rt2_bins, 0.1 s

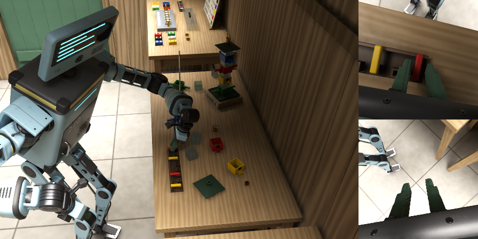R 351 -394 975, 5 44 -90, 99 -14 -1, 27. L 457 213 799, -38 -17 -91, -40 92 -1, 27. Base. Camera 928 -985 1968, -27 74 -61, 94 33 -1

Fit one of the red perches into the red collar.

0 128 128 128 128 128 128 193 128 128 127 128 128 128 255 128 128 128
